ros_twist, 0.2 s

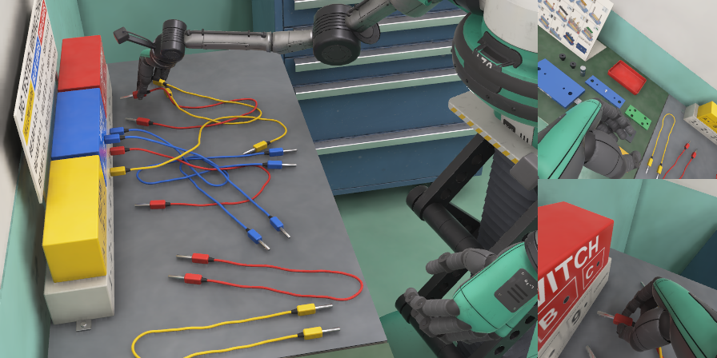R 501 -680 48, 36 -9 -93, -24 -97 1, 1, tips 15 37 124, 15 61 125, 7 45 63, -10 43 56, -22 42 51. L 422 304 318, 14 -81 -57, -81 -42 40, 25, tips 15 -26 124, 21 -67 126, 4 -67 125, -12 -68 122, -27 -69 109. Base. Camera 804 769 939, -30 -72 -62, -91 41 -3

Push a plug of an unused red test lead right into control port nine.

right_twist: {linear: {x: 0.007, y: -0.002, z: -0.002}, angular: {x: 0.00, y: 0.00, z: -0.06}}
right_gripper: {position: 0.000}
right_thumb: {thumb_x: 0.000, thumb_y: 0.000, thumb_z: 0.000}
right_index: {index_x: 0.000, index_y: 0.000, index_z: 0.000}
right_middle: {middle_x: 0.000, middle_y: 0.000, middle_z: 0.000}
right_ring: {ring_x: 0.000, ring_y: 0.000, ring_z: 0.000}
right_little: {little_x: 0.000, little_y: 0.000, little_z: 0.000}
left_twist: {linear: {x: 0.000, y: 0.000, z: 0.000}, angular: {x: 0.00, y: 0.00, z: 0.00}}
left_gripper: {position: 0.026}
left_thumb: {thumb_x: 0.000, thumb_y: 0.000, thumb_z: 0.000}
left_index: {index_x: 0.000, index_y: 0.000, index_z: 0.000}
left_middle: {middle_x: 0.000, middle_y: 0.000, middle_z: 0.000}
left_ring: {ring_x: 0.000, ring_y: 0.000, ring_z: 0.000}
left_little: {little_x: 0.000, little_y: 0.000, little_z: 0.000}
cmd_vel: {linear: {x: 0.000, y: 0.000}, angular: {z: 0.00}}
